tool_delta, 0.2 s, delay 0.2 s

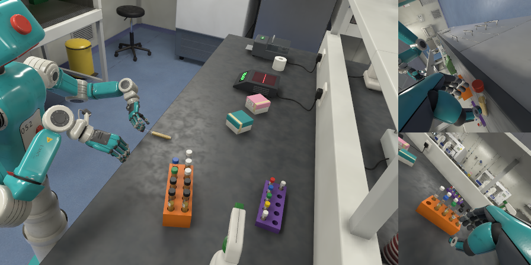R -148 501 522, 30 94 18, 95 -28 -15, 25, tips 10 13 82, 13 48 82, 3 48 83, -8 48 81, -18 50 72. L -135 656 839, 77 58 -29, 35 0 94, 33, tips 9 -9 82, 14 -52 83, 3 -52 82, -8 -53 80, -19 -54 72. Camera 684, 7 62 78, 99 -11 0

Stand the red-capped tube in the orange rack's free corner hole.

R500500500500500500499t500500500m499499501r500499500l500500500 L514499510499499500486t500493500i500509500m500507500r500509500l501509500
